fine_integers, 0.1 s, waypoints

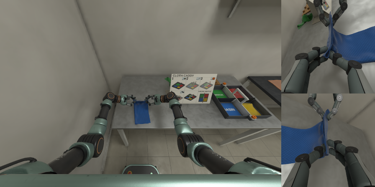R 634 -56 927, 34 73 -59, 87 0 50, 0, tips 0 -10 147, 12 5 147, -12 7 148. L 633 57 925, 34 -73 -59, -87 -1 -50, 0, tips 0 7 144, 12 -8 146, -12 -7 146. Base. Head 0 49. Camera 135 0 1595, 66 0 -75, 0 -100 0
63415,-5610,92741,-16288,-20574,-13046,0,0,-953,14710,1151,459,14737,-1151,737,14764,63332,5688,92495,16394,-20504,12982,0,0,683,14411,1152,-797,14632,-1152,-712,14554,0,0,0,2,8487

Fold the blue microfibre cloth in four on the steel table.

63329,-5635,92732,-16330,-20589,-13033,72,0,347,14210,1151,-342,14437,-1152,-163,14465,63270,5722,92474,16432,-20512,12982,0,0,183,14211,1151,-297,14432,-1152,-412,14454,15,-7,-1,-109,8549
